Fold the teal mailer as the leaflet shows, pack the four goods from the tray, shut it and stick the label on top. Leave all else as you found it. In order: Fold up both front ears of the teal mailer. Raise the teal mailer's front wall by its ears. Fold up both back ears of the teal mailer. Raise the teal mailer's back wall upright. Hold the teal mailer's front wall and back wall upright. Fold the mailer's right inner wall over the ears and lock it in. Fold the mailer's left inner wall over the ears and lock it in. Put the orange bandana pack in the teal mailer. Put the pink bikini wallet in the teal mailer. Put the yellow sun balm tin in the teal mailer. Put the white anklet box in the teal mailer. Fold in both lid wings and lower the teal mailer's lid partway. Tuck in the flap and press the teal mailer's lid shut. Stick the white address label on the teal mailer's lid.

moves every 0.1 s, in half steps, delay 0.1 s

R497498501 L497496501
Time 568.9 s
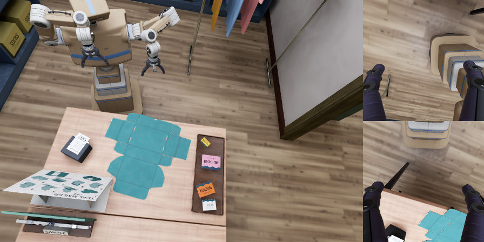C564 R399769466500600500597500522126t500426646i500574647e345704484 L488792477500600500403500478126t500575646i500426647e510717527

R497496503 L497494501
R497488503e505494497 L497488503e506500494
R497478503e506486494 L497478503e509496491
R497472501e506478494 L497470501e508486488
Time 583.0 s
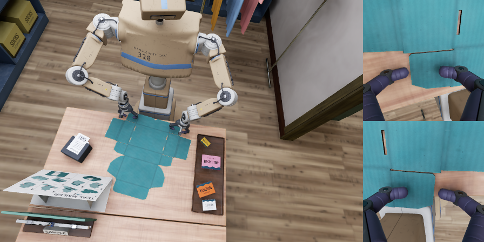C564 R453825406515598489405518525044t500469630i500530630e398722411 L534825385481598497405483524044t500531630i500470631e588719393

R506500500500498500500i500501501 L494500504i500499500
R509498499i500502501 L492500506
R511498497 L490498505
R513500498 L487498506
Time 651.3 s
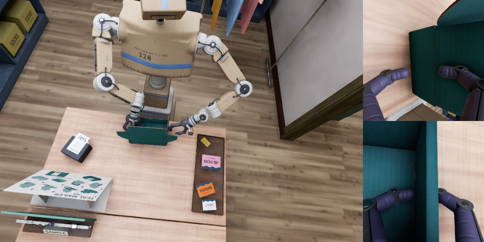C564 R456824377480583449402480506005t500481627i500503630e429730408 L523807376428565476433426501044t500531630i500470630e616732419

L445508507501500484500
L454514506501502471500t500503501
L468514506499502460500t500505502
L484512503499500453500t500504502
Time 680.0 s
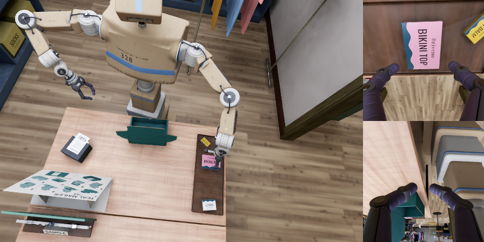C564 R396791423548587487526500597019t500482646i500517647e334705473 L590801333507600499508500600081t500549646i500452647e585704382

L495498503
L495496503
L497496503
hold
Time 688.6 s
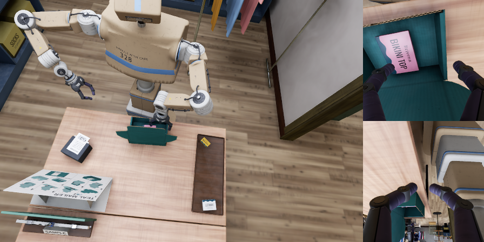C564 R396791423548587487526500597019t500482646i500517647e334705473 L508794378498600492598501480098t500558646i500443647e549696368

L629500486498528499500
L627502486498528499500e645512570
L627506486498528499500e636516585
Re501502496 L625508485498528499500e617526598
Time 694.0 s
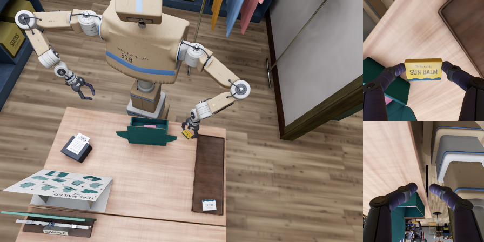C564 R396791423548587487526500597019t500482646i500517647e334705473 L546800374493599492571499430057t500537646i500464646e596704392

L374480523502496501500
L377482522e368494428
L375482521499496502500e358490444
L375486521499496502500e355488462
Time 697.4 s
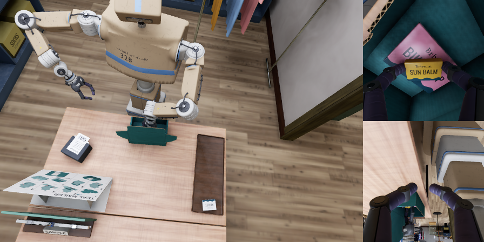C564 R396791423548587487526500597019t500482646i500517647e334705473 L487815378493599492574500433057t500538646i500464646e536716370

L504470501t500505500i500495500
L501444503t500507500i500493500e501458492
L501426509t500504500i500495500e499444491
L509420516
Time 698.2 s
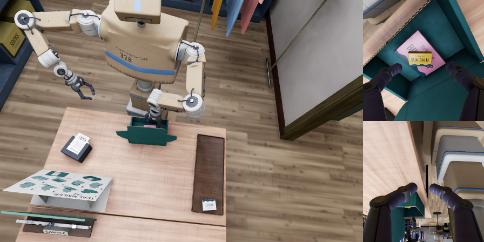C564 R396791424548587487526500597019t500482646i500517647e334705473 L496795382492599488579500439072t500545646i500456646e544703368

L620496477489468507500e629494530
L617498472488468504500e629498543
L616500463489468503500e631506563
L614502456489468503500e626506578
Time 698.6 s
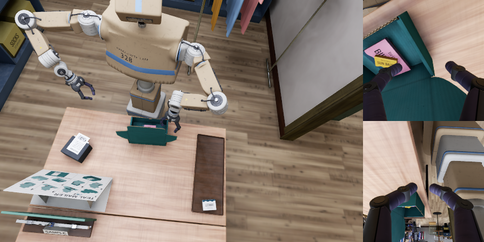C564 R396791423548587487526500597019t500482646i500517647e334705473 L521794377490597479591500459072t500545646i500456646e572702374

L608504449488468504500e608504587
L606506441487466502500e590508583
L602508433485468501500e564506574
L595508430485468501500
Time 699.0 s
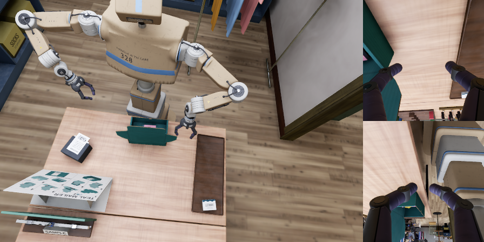C564 R396791424548587487526500597019t500482646i500517647e334705473 L545795365494595469599500483072t500545646i500456646e597704392

L592510425485466499500
L587510422487468500500
L582510418485468499500
L583512416486468497500
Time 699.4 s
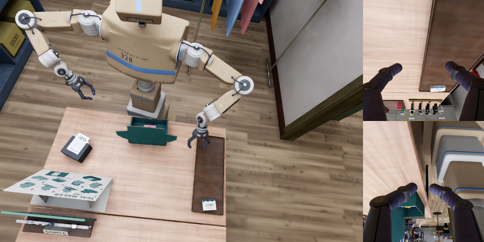C564 R396791423548587487526500597019t500482646i500517647e334705473 L565798348503591459600500507072t500545646i500456646e604704401

L576512418487468496500
L572512417487468496500e474508464
L559510429489474496500e472506463
L543506447491480497500
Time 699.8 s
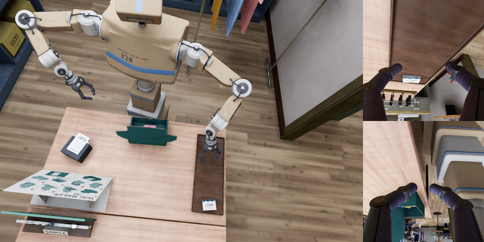C564 R396791423548587487526500597019t500482646i500517647e334705473 L583801330515587453595500531072t500545646i500456646e601706397

L519500475
L502498494
hold
hold
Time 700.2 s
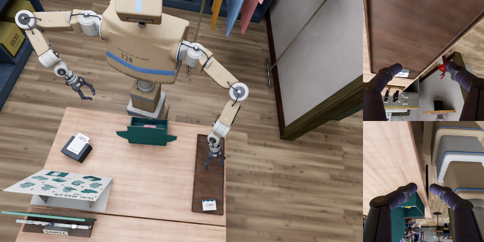C564 R396791423548587487526500597019t500482646i500517647e334705473 L590802322521585452592500539072t500545646i500456646e598707394

hold
hold
L497496503
L495496503
hold
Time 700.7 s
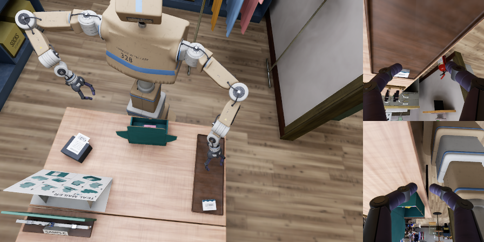C564 R396791423548587487526500597019t500482646i500517647e334705473 L589802322521585451592500539072t500545646i500456646e598707394

hold
hold
B500503497
B499511489
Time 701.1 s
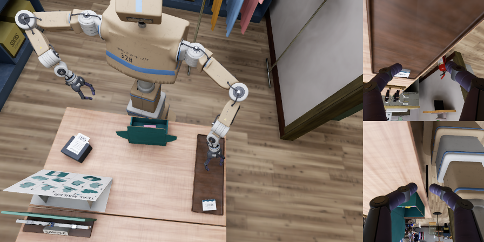C564 R396791423548587487526500597019t500482646i500517647e334705473 L589802322521585451592500539072t500545646i500456646e598707394

B498523478
B497535466
B496544457
B496550451
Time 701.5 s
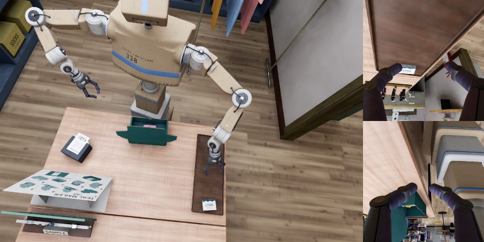C564 R404791428547587483534500594019t500482646i500517647e345705480 L588802311517585450595500531072t500545646i500456646e602707384

B496555446
B496555446
B496554448
B497548453
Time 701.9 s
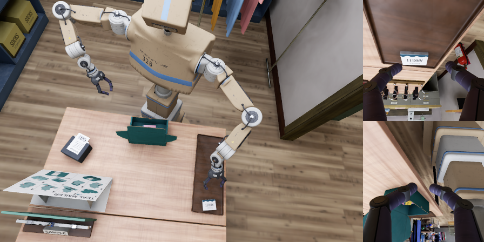C564 R423791435543587476548500588019t500482646i500517647e371705496 L586802290508585448599500515072t500545646i500456646e610707360

B497539461
B497530470
B498518483
L498494506
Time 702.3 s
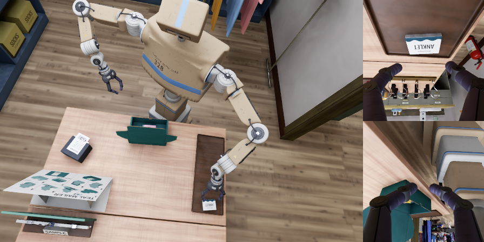C564 R436791437540587471557500582019t500482646i500517647e393705505 L582803276503585448600500505072t500545646i500456646e614707341

hold
hold
hold
hold
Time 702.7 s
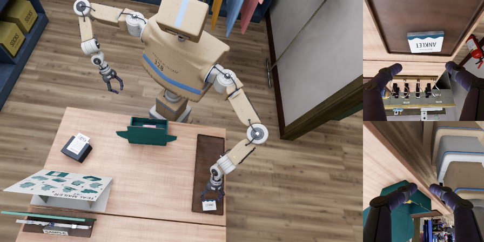C564 R435791437540587471558500582019t500482646i500517647e395705506 L581802276503585447600500504072t500545646i500456646e615707339

hold
hold
hold
L503524492t500502500i500498500
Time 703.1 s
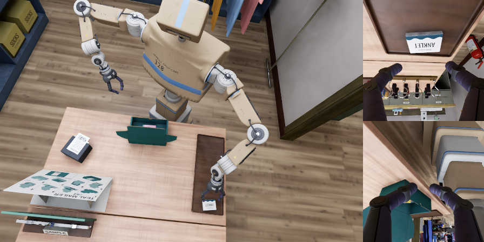C564 R436791437540587471558500582019t500482646i500517647e395705505 L582803275503585447600500504072t500545646i500456646e615707339

L506550481500498500500t500511500i500489500
L507560479
L504558487
L504548495497500501500t500502500
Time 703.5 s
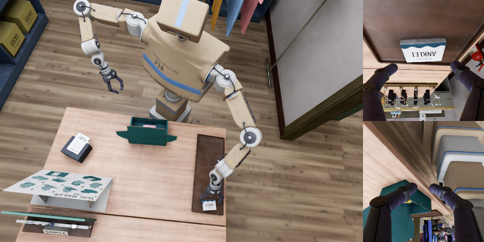C564 R436791437540587471558500582019t500482646i500517647e395705505 L583814272503585448600500505090t500554646i500447647e609712337

L502536501
L501518503
hold
hold
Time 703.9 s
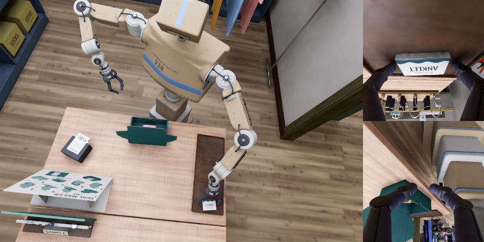C564 R436791437540587471558500582019t500482646i500517647e395705505 L583821271503585447600500505093t500555646i500446646e605718337

hold
hold
hold
L504496501
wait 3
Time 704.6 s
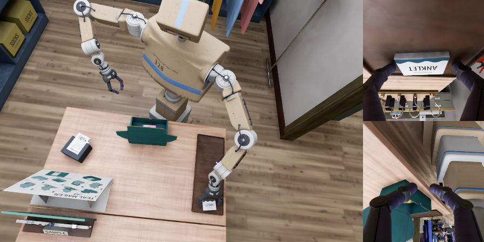C564 R436791437540587471558500582019t500482646i500517647e395705505 L584821271503585447600500505093t500555646i500446646e605718337

Lt500493500i500506500
hold
Li500506500
Lt500499500i500506500
Li500506500
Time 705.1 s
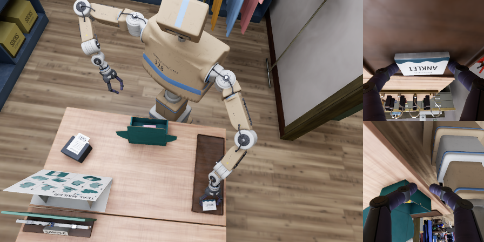C564 R436791437540587471558500582019t500482646i500517647e395705505 L584821271503585447600500505081t500548646i500451646e605718337

Lt500499500i500506500
Lt500497500i500501500
Lt500498500i500504500
Lt500494500i500510500
Lt500491500i500517499
Lt500490500
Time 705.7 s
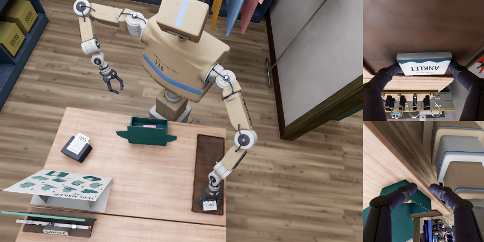C564 R436791437540587471558500582019t500482646i500517647e395705505 L584821271503585447600500505076t500548646i500456647e605718337

L499492502t500488499i500516498
L499468502t500487499i500516498
L501440503
L501430503t500489499
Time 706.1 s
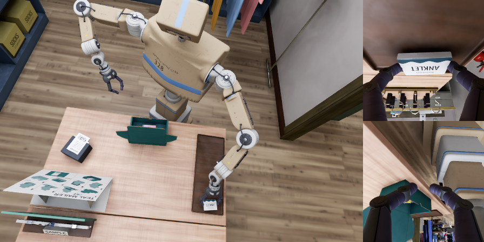C564 R436791437540587471558500582019t500482646i500517647e395705505 L583816271503585447600500505074t500547646i500457647e607717337

L501434503e520460503
L501458503
hold
hold
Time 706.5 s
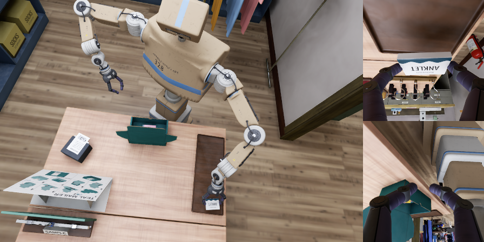C564 R436791437540587471558500582019t500482646i500517647e395705505 L584805271503585447600500505074t500547646i500457647e612709338

hold
hold
hold
B499498503
B498494513
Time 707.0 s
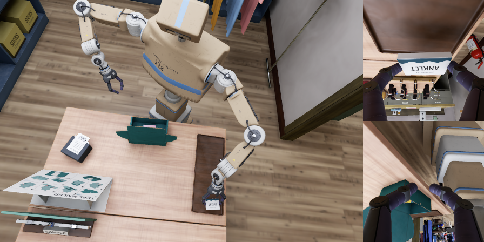C564 R436791437540587471558500582019t500482646i500517647e395705505 L584806271503585447600500505074t500547646i500457647e612709338

B496487527
B494479540
B492473552
B491468562
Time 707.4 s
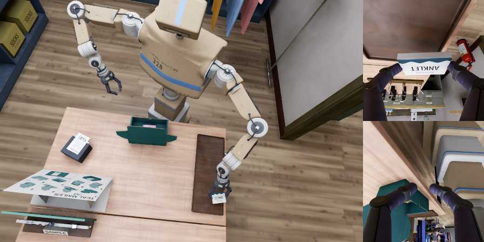C564 R433791434543587475550500587019t500482646i500517647e388705500 L596806282508585447599500515074t500547646i500457647e616709349

B490464569
B490463572
B490462573
B490463571
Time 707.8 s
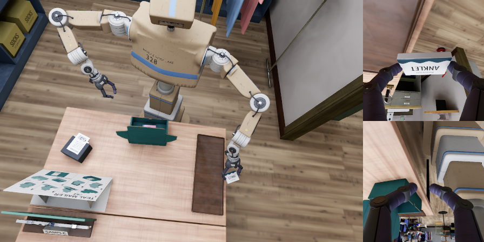C564 R427791428547587485531500595019t500482646i500517647e370705483 L618805313519585450594500535074t500547646i500457647e624709382

B491465568
B492470560
B493474550
B494481537
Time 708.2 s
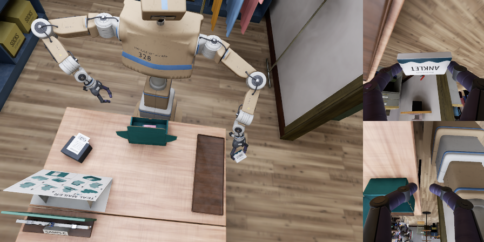C564 R422791420549587494511500599019t500482646i500517647e356705462 L632805345528585455585500553074t500547646i500457647e625709415

B496487525
B498494511
hold
hold
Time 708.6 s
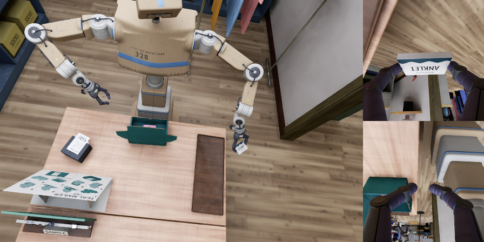C564 R421791417550587497505500600019t500482646i500517647e351705453 L635805356531585456582500558074t500547646i500457647e623709428

hold
hold
hold
L470492509500510500500
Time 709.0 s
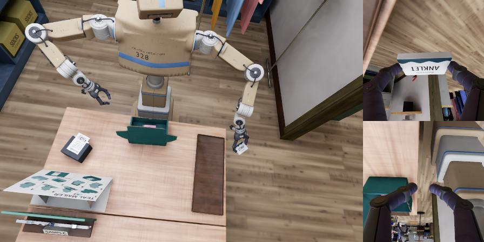C564 R422791417549587497505500600019t500482646i500517647e351705453 L635806355531585457582500558074t500547646i500457647e623709428

L436490515500520500500
L408488522500530500500
L390486526500538500500
L380484525500542500500
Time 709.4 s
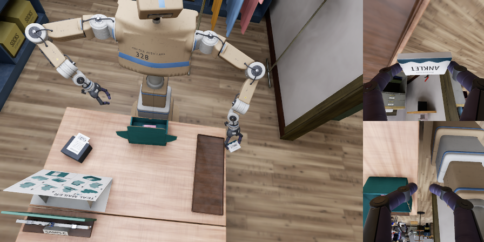C564 R422791417550587497505500600019t500482646i500517647e351705453 L620804359523585452590500543074t500547646i500457647e625708430

L375484526500542500500e497492491
L375486528500542500500
L377486526500540500500
L377486526499542502500
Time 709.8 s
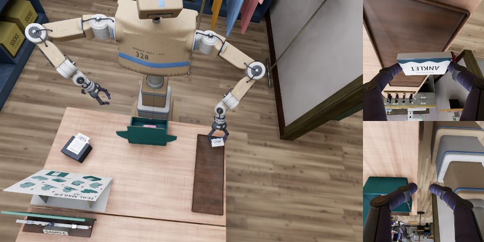C564 R422791417550587497505500600019t500482646i500517647e351705453 L593801364508585447599499513074t500547646i500457647e625707429

L377486526501542503500
L379486527502542501500e467500453
L380488525500542500500e461500447
L375486526499542502500e453502444
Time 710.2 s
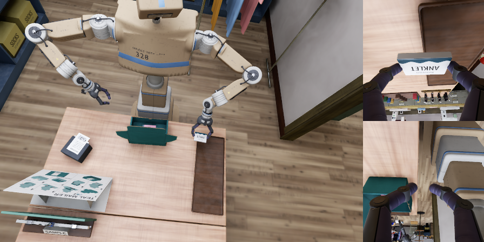C564 R422791417550587497505500600019t500482646i500517647e351705453 L565799370490585448598499481074t500547646i500457647e620708422

L377486526500540500500
L380486525500540500500
L378488525501542503500
L376488524502542501500e424500443
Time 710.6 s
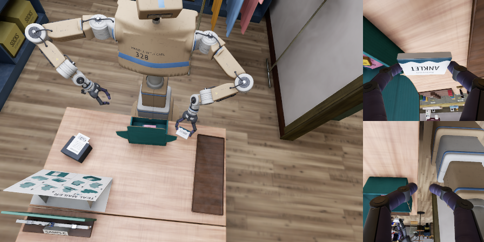C564 R421791417550587497505500600019t500482646i500517647e351705453 L538796375475585453588499452074t500547646i500457647e608709409

L380488523500540500500e416498449
L380490523500542500500e416496455
L376492524500542500500e408500461
L377494520499542502500e408504471
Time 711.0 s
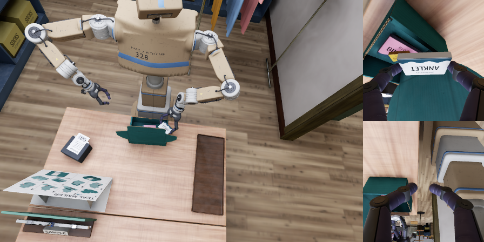C564 R421791417550587497505500600019t500482646i500517647e351705453 L510795380462585464568499427074t500547646i500457647e589709398

L385502516501538503500e414508480
L421518497502526501500
L457536477500516500500
L484554478
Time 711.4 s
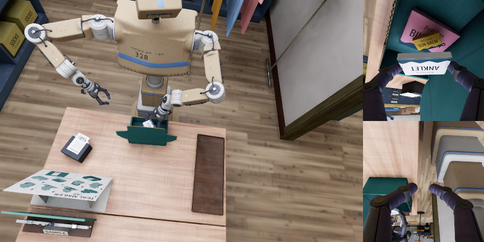C564 R421791417550587497505500600019t500482646i500517647e351705453 L488798381454585475548500413074t500547646i500457647e571711393

L499564489499502502500
L505554497
L506536502
L506516502
